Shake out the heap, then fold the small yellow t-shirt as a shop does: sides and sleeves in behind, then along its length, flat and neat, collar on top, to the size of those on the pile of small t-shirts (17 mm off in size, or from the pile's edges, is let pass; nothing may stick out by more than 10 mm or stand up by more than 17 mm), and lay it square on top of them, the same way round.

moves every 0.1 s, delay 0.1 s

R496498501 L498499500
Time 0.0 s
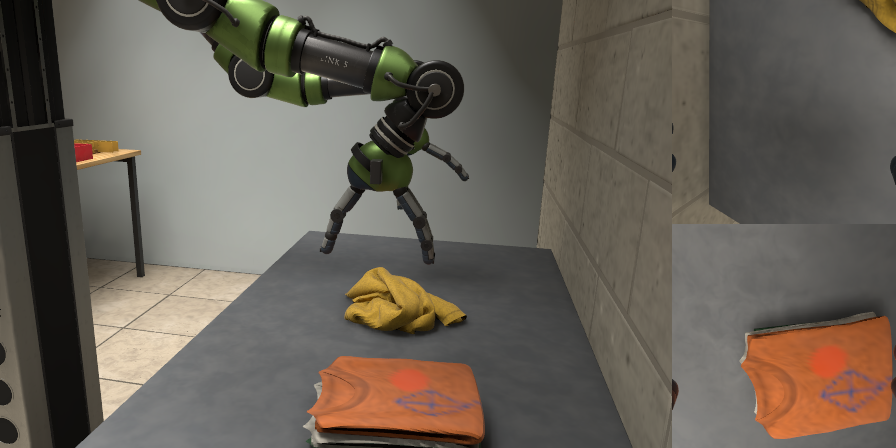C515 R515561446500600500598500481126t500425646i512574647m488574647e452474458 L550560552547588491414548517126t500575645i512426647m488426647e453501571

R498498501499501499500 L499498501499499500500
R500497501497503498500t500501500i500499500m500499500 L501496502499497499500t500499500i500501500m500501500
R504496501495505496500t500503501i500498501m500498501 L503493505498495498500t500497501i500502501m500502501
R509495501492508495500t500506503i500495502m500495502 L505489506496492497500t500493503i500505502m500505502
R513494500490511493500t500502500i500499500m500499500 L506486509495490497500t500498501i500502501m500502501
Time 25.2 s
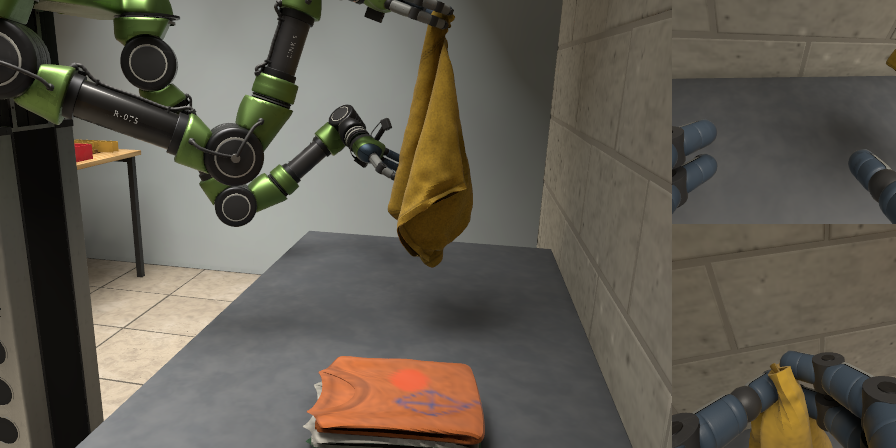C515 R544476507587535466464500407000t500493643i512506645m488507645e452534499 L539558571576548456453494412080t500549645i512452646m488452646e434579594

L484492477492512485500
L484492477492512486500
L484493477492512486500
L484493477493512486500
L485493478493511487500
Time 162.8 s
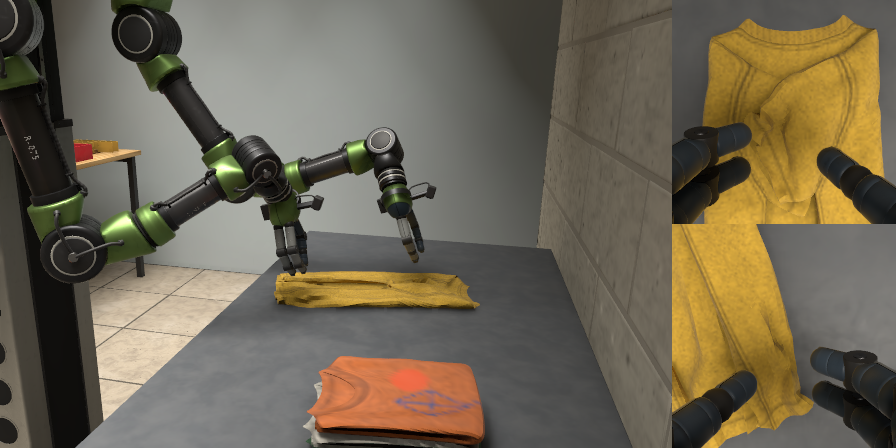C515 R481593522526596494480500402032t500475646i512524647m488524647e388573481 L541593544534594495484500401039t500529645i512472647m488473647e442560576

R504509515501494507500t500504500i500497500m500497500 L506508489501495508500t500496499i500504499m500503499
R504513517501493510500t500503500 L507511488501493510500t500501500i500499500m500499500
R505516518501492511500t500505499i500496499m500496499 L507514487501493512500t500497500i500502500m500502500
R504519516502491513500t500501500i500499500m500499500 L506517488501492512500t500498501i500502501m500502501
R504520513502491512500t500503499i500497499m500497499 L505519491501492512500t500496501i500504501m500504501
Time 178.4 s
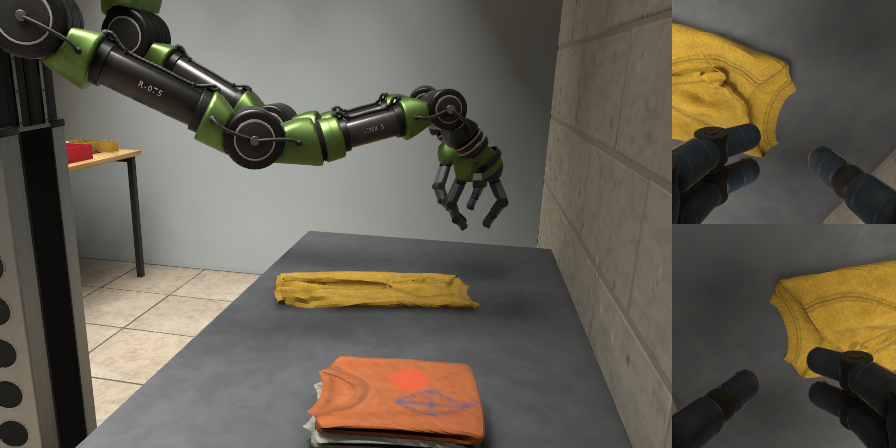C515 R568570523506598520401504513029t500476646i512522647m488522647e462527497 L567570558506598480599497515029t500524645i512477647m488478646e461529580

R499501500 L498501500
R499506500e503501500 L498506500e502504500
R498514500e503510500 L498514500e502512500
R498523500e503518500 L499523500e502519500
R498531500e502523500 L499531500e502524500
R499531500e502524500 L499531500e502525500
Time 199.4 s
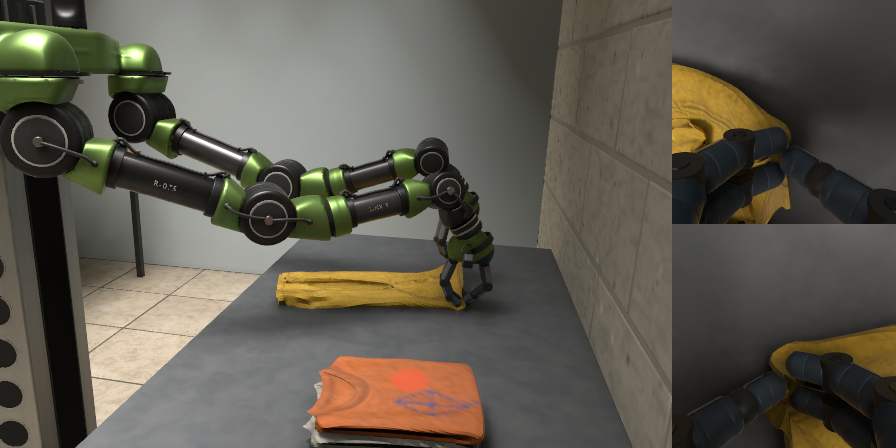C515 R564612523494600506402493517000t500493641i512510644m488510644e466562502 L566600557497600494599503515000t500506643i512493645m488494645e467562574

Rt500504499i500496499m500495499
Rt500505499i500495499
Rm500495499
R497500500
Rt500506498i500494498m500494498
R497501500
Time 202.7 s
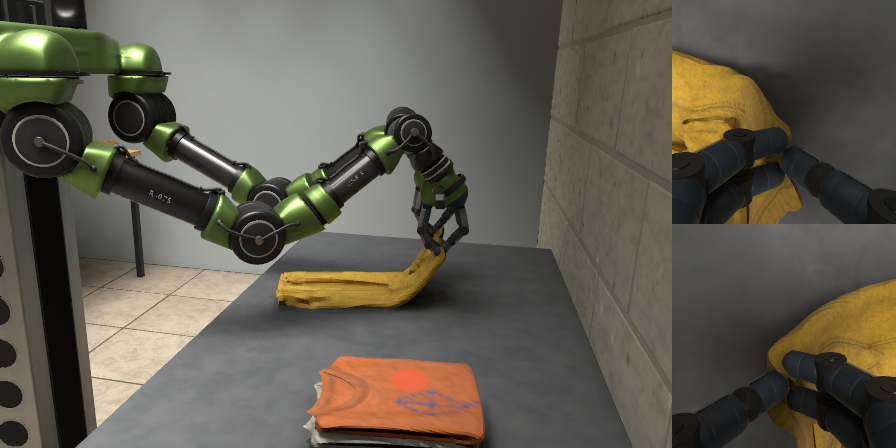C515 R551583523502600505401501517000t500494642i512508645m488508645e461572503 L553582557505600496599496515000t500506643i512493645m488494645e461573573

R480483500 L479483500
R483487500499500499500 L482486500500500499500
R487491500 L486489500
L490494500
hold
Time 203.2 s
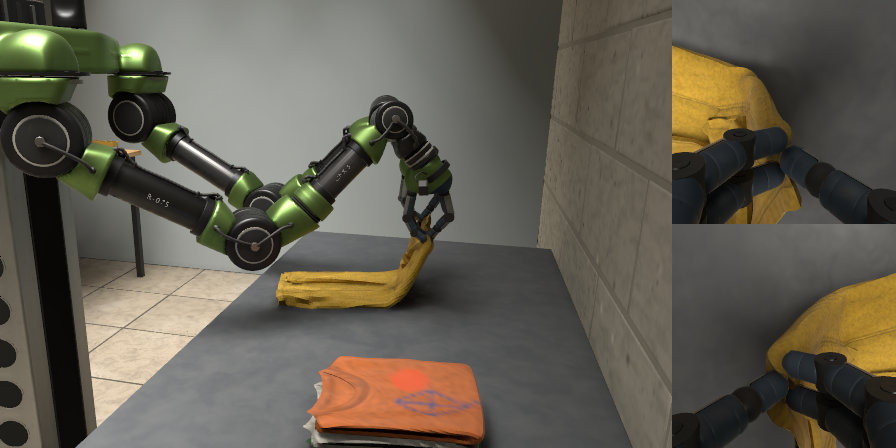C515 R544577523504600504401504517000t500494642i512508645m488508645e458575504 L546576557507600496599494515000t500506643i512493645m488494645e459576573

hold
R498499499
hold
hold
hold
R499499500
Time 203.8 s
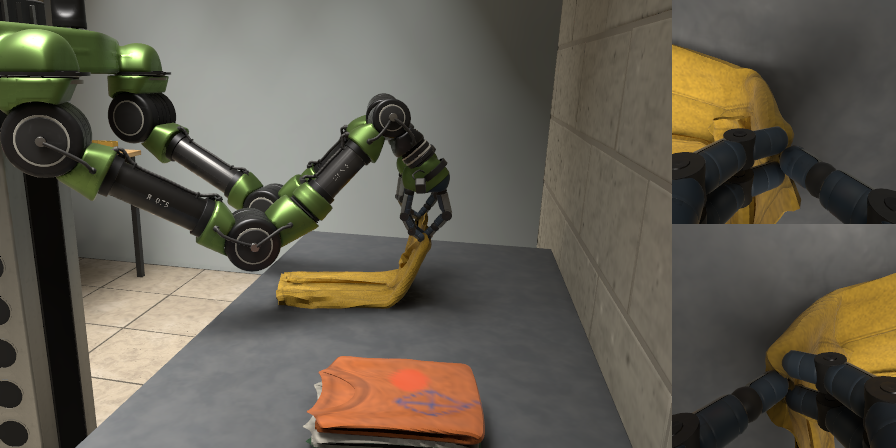C515 R543576523504600504401503517000t500494642i512508645m488508645e458575504 L545575557507600496599494515000t500506643i512493645m488494645e459576573

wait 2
Re499498499 Le499498500
R499500500e497497498 Le497496501
Re496495498 Le496494501
Re494493498 L499500499e494493501
Re493491497 L499500499500500499500e493491502
Re492489497 Le492489502
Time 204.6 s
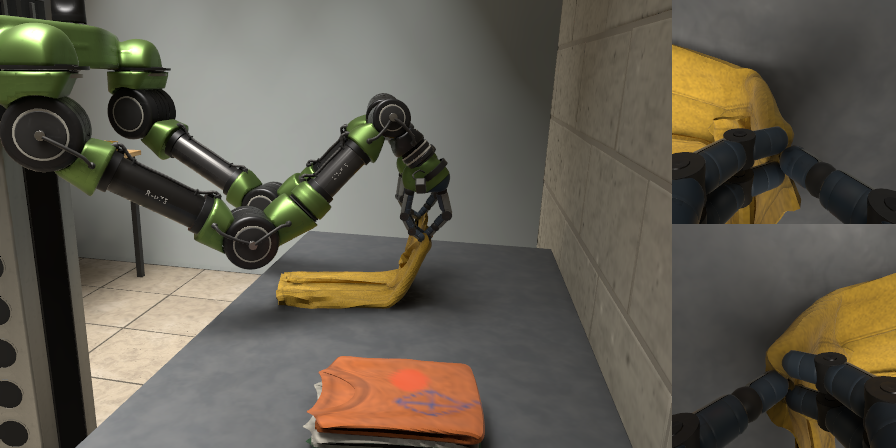C515 R543577523504600504401504517000t500494642i512508645m488508645e457574504 L545575557507600496599494515000t500506643i512493645m488494645e458575573

Re492487497 L499500500e491488502
Re491487497 Le491486503
Re491486496 Le491485503
Re491485496 Le491484503
Re491484496 Le491483503
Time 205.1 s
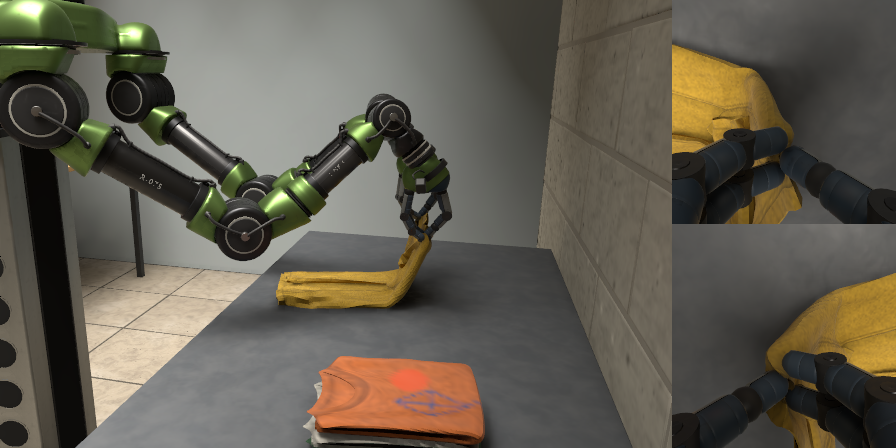C515 R543577523504600504401504517000t500494642i512508645m488508645e454569503 L545575557508600496599493515000t500506643i512493645m488494645e454570574

R499499500500500499500e491483497 Le491483503
Re491483497 Le491482502
Re491482497 Le491482502
Re492483497 Le492482502
Re494484497 L499499500e493484502
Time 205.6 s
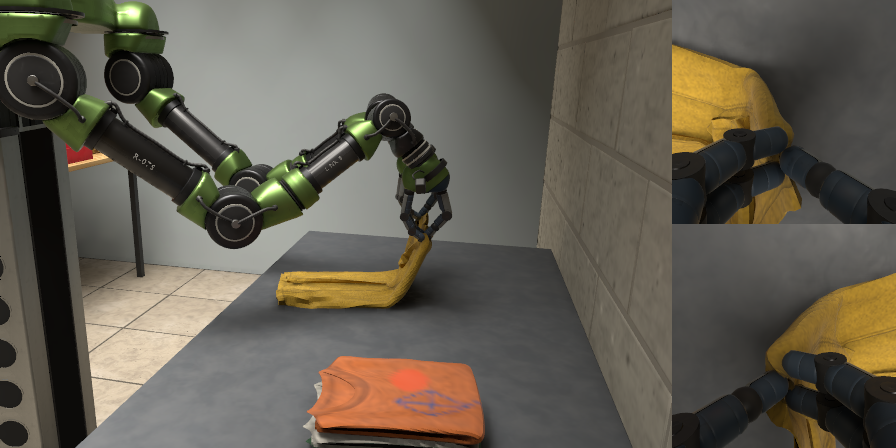C515 R543577523505600504401504517000t500494642i512508645m488508645e450562502 L545575557507600496599493515000t500506643i512493645m488494645e450563575

Re495486498 Le495486501
Re497488498 L499498500e496488501
R499498500 Le498491501
hold
hold
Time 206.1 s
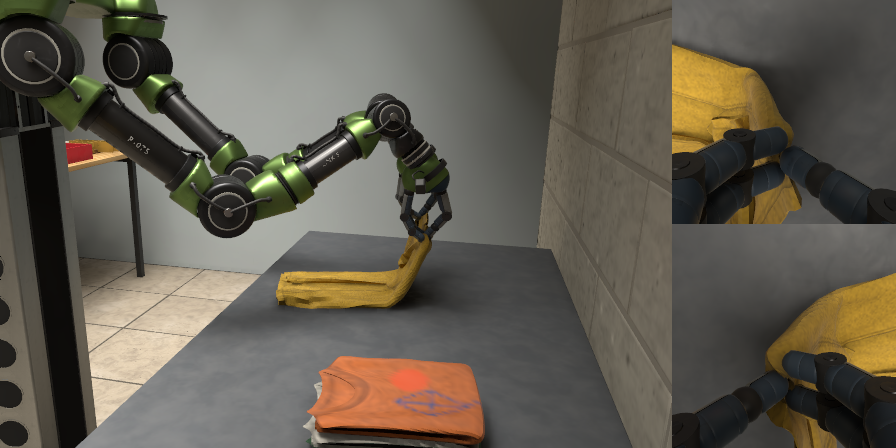C515 R543577523505600504402504517000t500494642i512508645m488508645e448558501 L545575557507600496599493515000t500506643i512493645m488494645e448559575

hold
hold
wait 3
R496497499 L495496500
R492494499 L491494500
R486491500500499499500 L485490500500500499500
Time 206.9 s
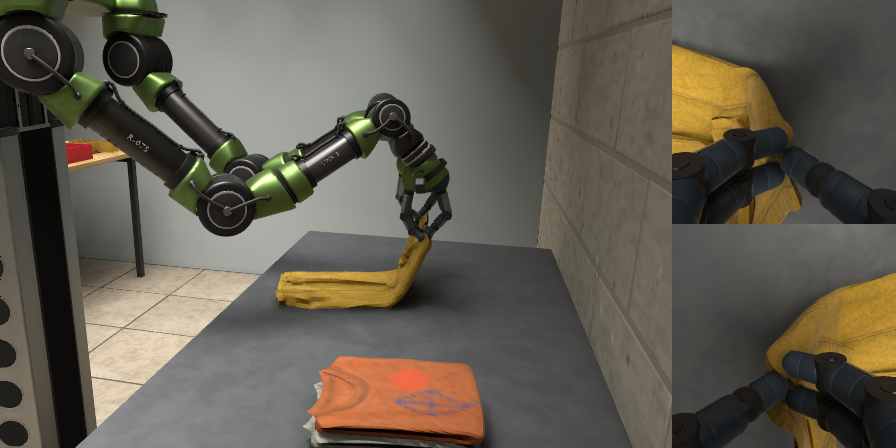C515 R543576523505600504402504517000t500494642i512508645m488508645e448558501 L545575557508600496599493515000t500506643i512493645m488494645e448559576

R480488500500499498500 L479488499
R475486500 L473486499501500498500
R471485500500500498500 L469485499501500498500
R468486500500500498500 L466486499501500497500
R467487500500500497500 L464487500
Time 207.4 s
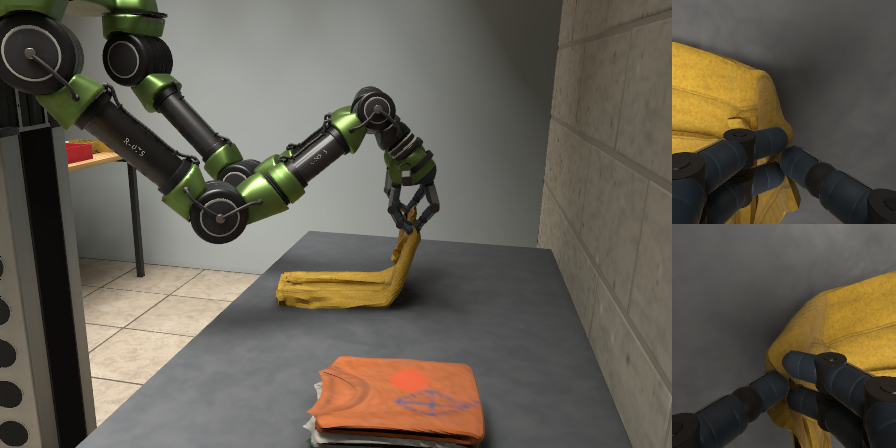C515 R536572523507600504402506516000t500494642i512508645m488508645e444562501 L537571557510599496599491515000t500506643i512493645m488494645e443563575

R465489500500500497500 L463489500500500498500
R465491500499500497500 L462490500500500498500
R464492499499500497500 L462492500501500497500
R463494499499500497500 L462494500
R463497499 L462496500501500497500
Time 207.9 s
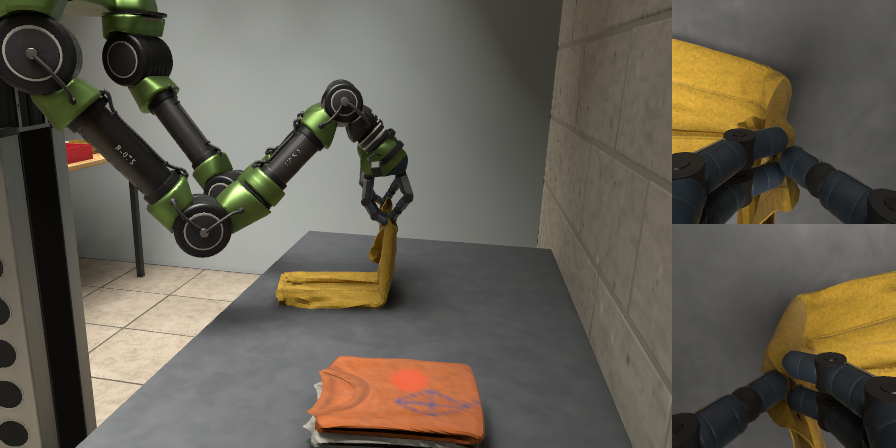C515 R523568523512599504402511516000t500494642i512508645m488507645e436568501 L523567557513599497598487515000t500506643i512493645m488494645e435569575

R463499499499500497500 L461499499
R463501500 L461501499500500497500
R463502500499500497500 L461502499
R464503500500500497500 L462504500501500497500
R464505500500500497500 L462505500501500497500
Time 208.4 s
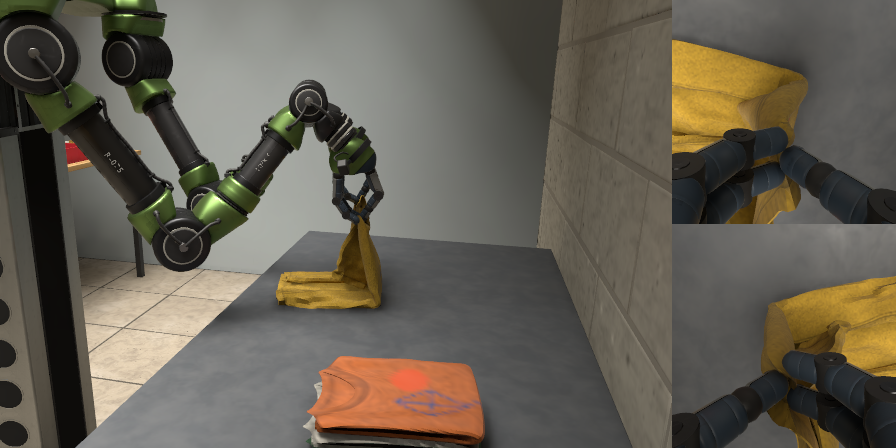C515 R508568523516599503403516516000t500494642i512508645m488507645e423576500 L507566557518598497597483515000t500506643i512494645m488494644e423577577

R464506500500500497500 L463507500501500497500
R465508499499500497500 L463508500500500497500
R465510499499500497500 L463510499500500497500
R466513499499500497500 L464513500501500497500
R466515500499500497500 L465516500501500497500
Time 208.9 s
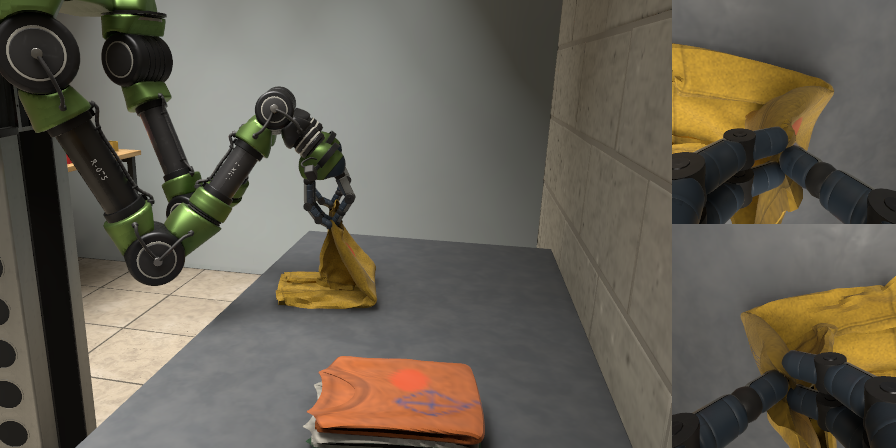C515 R496571523520598502403520516000t500494642i512508645m488507645e413581497 L495569557522598498597479515000t500506643i512494645m488494644e412582579

R467517500499500497500 L466518500
R469518500499500496500 L467519499500500497500
R470520499500500496500 L468521500501500497500
R472522499500500496500 L470523500501500497500
R473524499500500496500 L471525500501500497500
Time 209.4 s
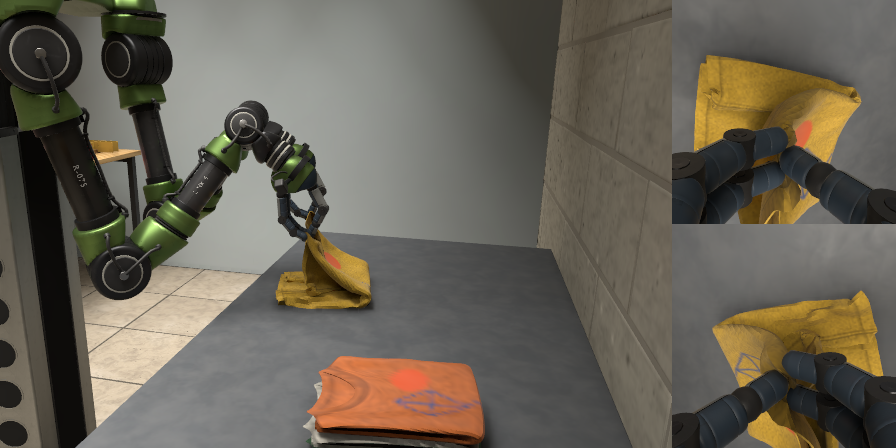C515 R484577523525597501404524516000t500494642i512508645m488507645e399586492 L482576557526597499596474514000t500506643i512494645m488494644e396587584

R475526500499500496500 L474527500500500496500
R477527500499500496500 L476528500500500496500
R480526500 L479527500500500496500
R483524500500500497500 L482525500
R487520500500500497500 L487521500500500498500
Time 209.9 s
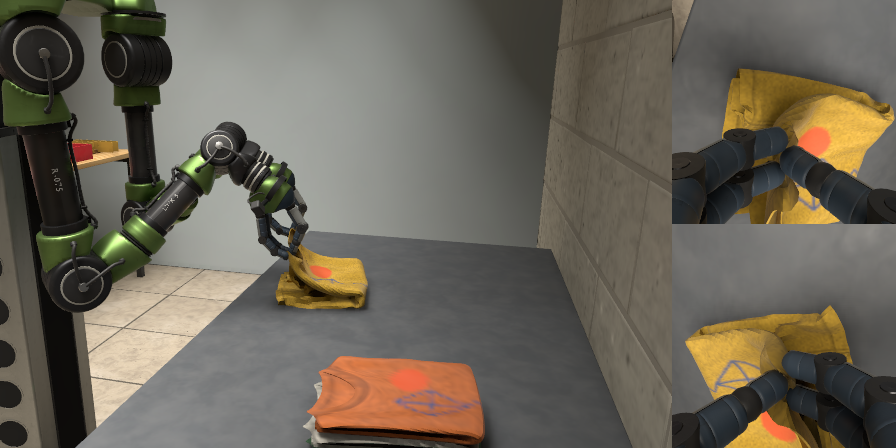C515 R475587522530595500406529515000t500494642i512508645m488507645e384588484 L472586557531595499594470514000t500506643i512494645m488494644e379588593

R491516500 L490517500500500498500
R494510500 L494511500
hold
hold
hold
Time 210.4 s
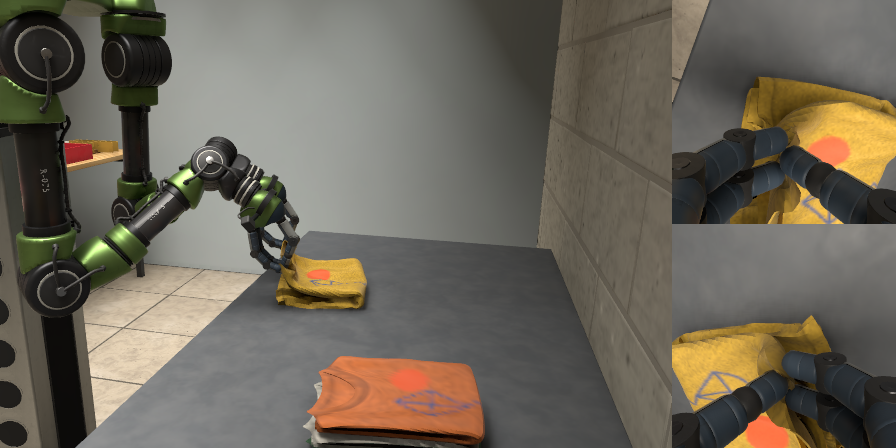C515 R471593523532595500406532515000t500494642i512508645m488507645e377588479 L469593557533594499593467514000t500506643i512494645m488494644e372587599

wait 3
R500500500
R501500500 L500500499
hold
hold
L499499500
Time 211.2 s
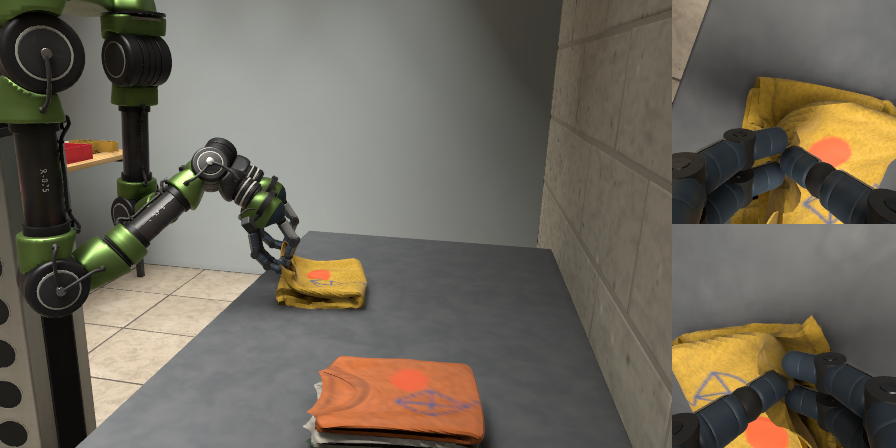C515 R472594523532595500406532515000t500494642i512508645m488507645e378588479 L469593557533594499593467514000t500506643i512494645m488494644e372587599

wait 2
R498501500500500499500 L498501500501500499500
R497502500499500498500 L497503500
R496505500499499497500 L496505500501501497500
R494507500499499496500 L495507500500501496500
R494509500499499495500 L494510500500501495500
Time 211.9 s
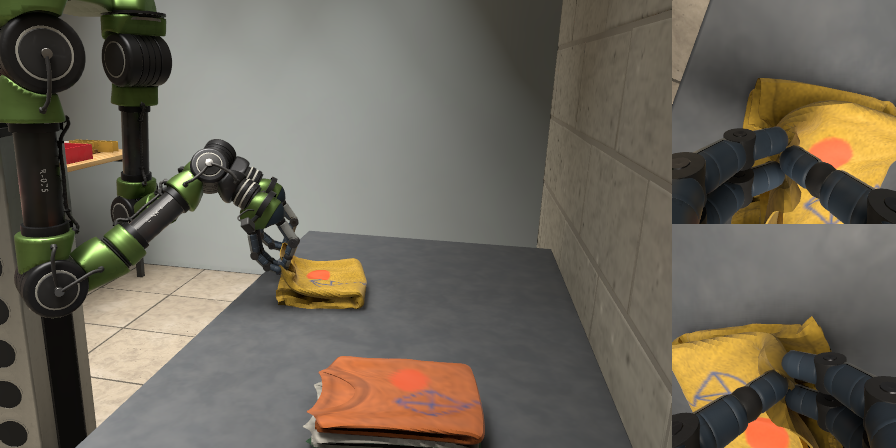C515 R471594523534594500407533515000t500494642i512507645m488507645e377588478 L468594557534594500593466514000t500506643i512494645m488494644e371587599

R493510500500499495500 L493512500500501495500
R494512500499498494500 L493513501501501494500
R494513499499498494500 L493514500501502494500
R495513499499499494500 L494514501501501494500
R495513500499499494500 L495514501501501494500
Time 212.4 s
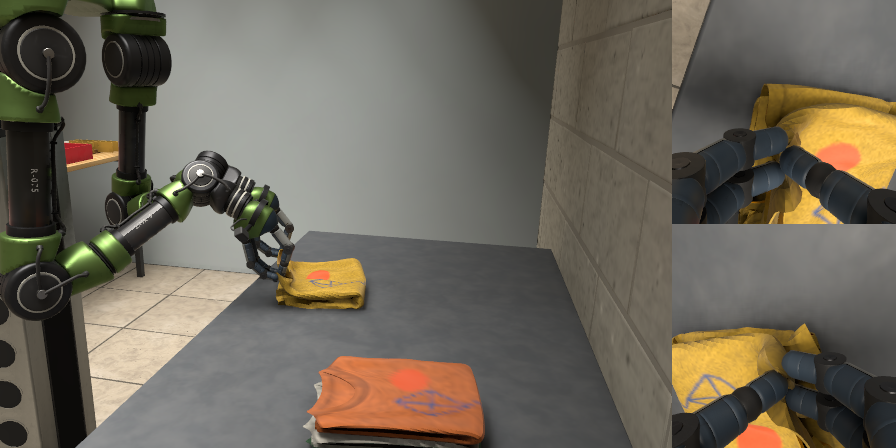C515 R470599522540592499409540513000t500494642i512507645m488507645e371587473 L466598557540591500591460512000t500506643i512494645m488494644e365586605

R496512500500499494500 L496514500501501494500
R497511500500499494500 L497512500501502494500
R498509499500499495500 L498510500
R499507500 L498507500500501497500
L499504500500500498500
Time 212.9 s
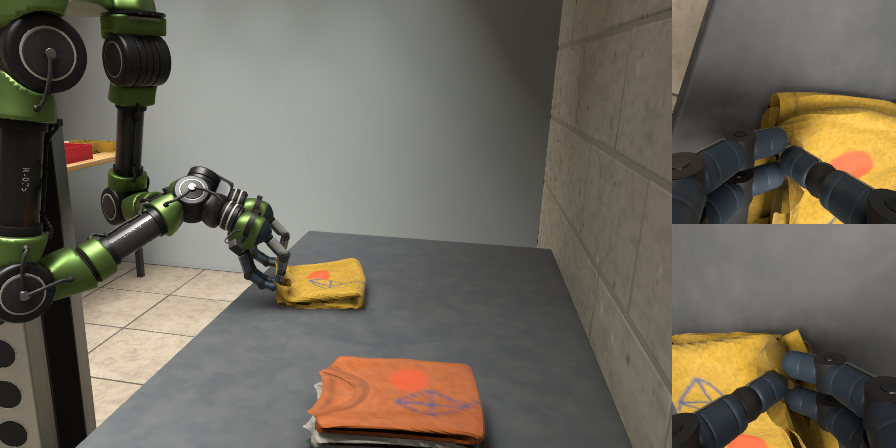C515 R469603522547588499412547512000t500494642i512507645m488507645e367586468 L465604557547588501588453510000t500506643i512494645m488494644e361584610

R499502500500500499500
L499501500
hold
hold
hold
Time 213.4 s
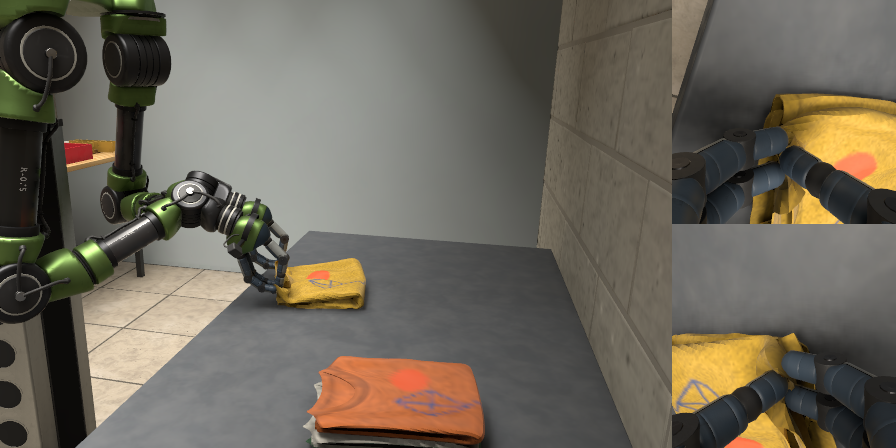C515 R468604522548587499413548511000t500494642i512507645m488507645e366586467 L465605557549587501587452510000t500506643i512494645m488494644e360584611

R498500500 L499500500
R497501499 L498501500
R494501499500499500500 L496501500500501500500
R492501499 L494502500
R490502500 L493502500
R490502500500499500500t500507498i500494498m500495498 L492502500500501500500t500498500m500502500
R490503500500499501500t500505498i500496498m500496498 L493502500500501501500t500499500i500501500m500501500
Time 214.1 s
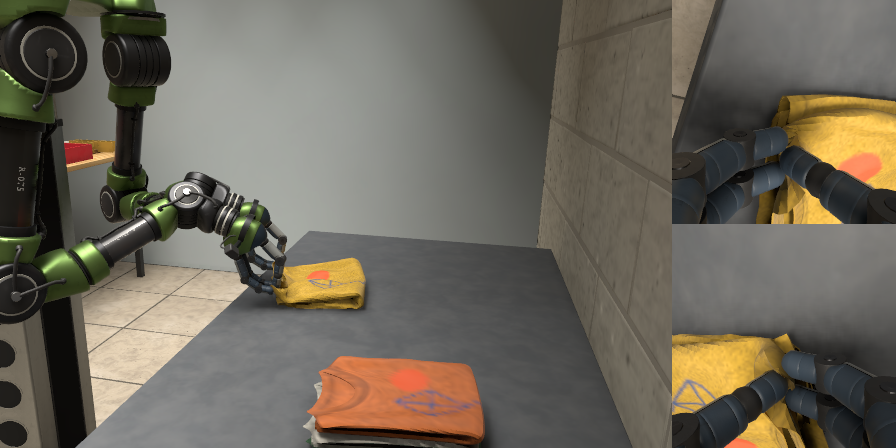C515 R467605522548587500413548511000t500494642i512507645m488507645e365585465 L464605557549587500587452509000t500506643i512494645m488494644e359583612

R491502500500499503500t500504499i500496499m500497499 L493502500500501503500t500500501m500500501
R493502500500499505500t500501499i500498499m500498499 L494502500499501505500t500502501i500499501m500498501
R494502500500500506500t500495502i500503501m500504501 L495501500499500506500t500506501i500495501m500495501
R496502500501500506500t500490502i500508501m500508501 L495501499499500506500t500510501i500491501m500491501
R496501501501500506500t500491502m500507501 L496501499499500506500t500506501i500494501m500494501
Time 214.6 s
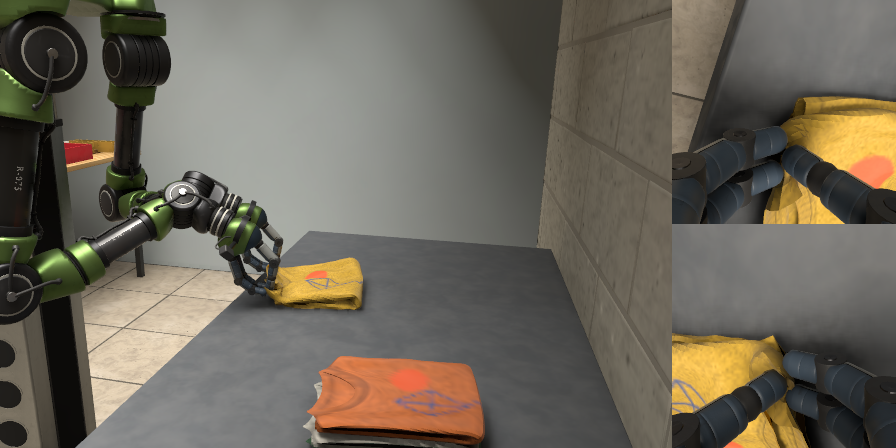C515 R463606522545589500411545510000t500492643i512508645m488509645e364585464 L461606557545589499589455509000t500509644i512492646m488492646e358583613

R496501500501500507500t500490501i500509501m500508501 L496502500500500507500t500508501i500491501m500491501
R495501500501500507500t500495501i500505501m500505501 L495502500499500507500i500495500m500495500
R495502500501500508500t500493500i500506500m500507500 L495502500499500508500t500507500i500492500m500493500
R494502500501500509500t500496500m500504500 L494502499499500509500t500503500i500496500m500496500
R493502501501500510500t500494500i500506500m500506500 L493501499499500510500t500506500i500494500m500494500
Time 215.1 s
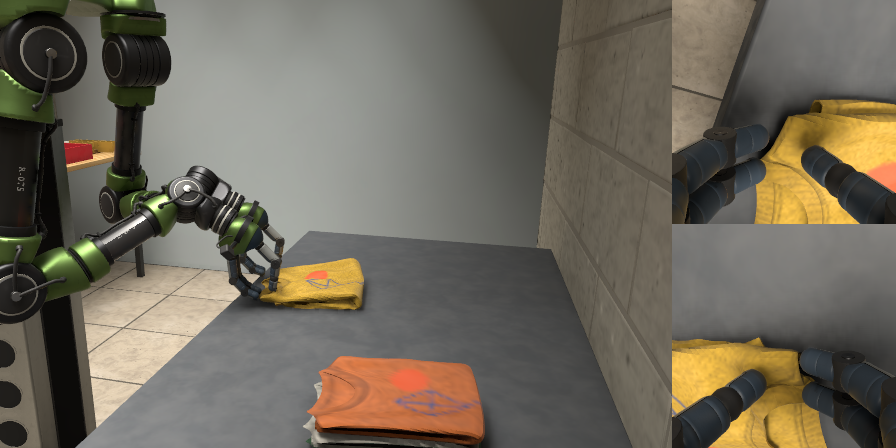C515 R462607522537593502407536510022t500480646i512519647m488519647e365585466 L460607557537593498593464509022t500520645i512481646m488481647e359583611

R491502500501500512500i500504500m500504500 L491502499499500512500t500504500
R491502501501500512500t500496500i500505500m500505500 L491502499499500512500t500505500i500495500m500495500
R491502500501500512500t500497500i500504500m500504500 L491502499499500512500t500504500i500496500m500496500
R492501500501500510500t500497500 L492501500499500510500i500497500m500497500
R493501500501500507500 L493500500499500507500t500502500i500498500m500498500
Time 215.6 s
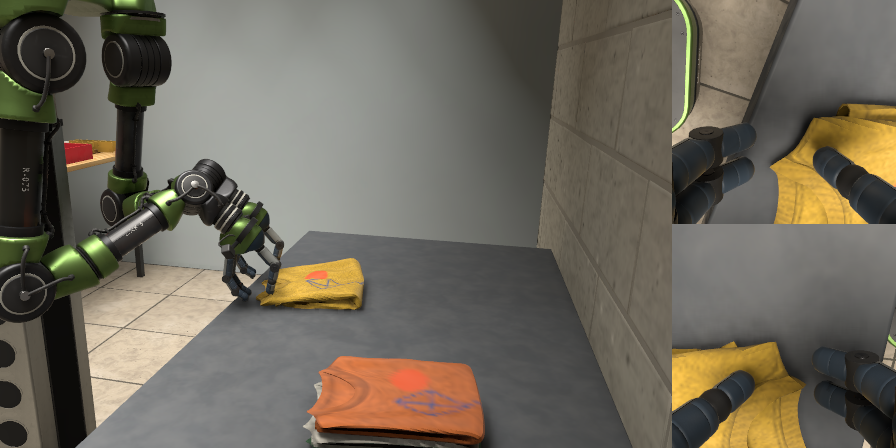C515 R458608523523597503403522511036t500473646i512526647m488526647e367586470 L456608557523597497597478510036t500527645i512474647m488474647e362585607

R495500500
R497500500500500502500 L497500500500500502500
hold
hold
hold
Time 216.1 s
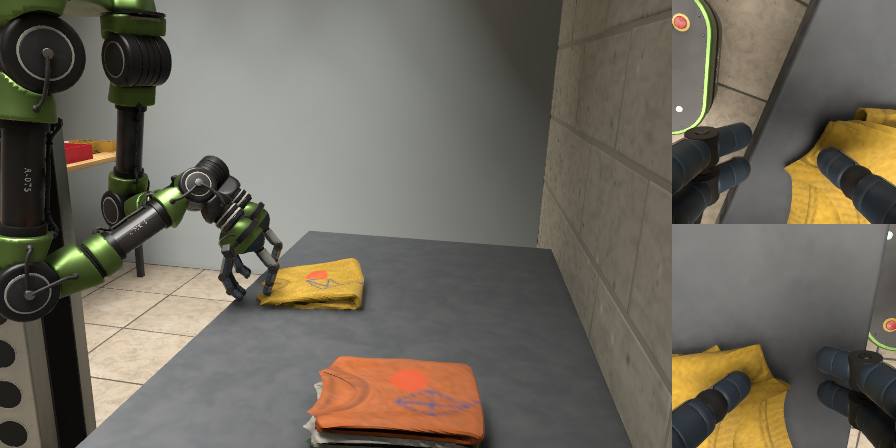C515 R457608523516599504402516511039t500471646i512527647m488527647e368587471 L455609557516599496598484510040t500529645i512472647m488472647e363585606

hold
R500494500t500501500 L500494500t500499500
R500488500500499498500i500499500m500499500 L500489500500500499500m500501500
R501480500500499497500t500504499i500497499m500497499 L501480500500501497500t500496499i500503499m500503499
R503475500499499496500t500503500i500497500m500497500 L503475500501501496500t500497500i500503500m500503500
R507474500499499494500t500504499i500497499m500497499 L507473500501501494500t500498500i500502500m500502500
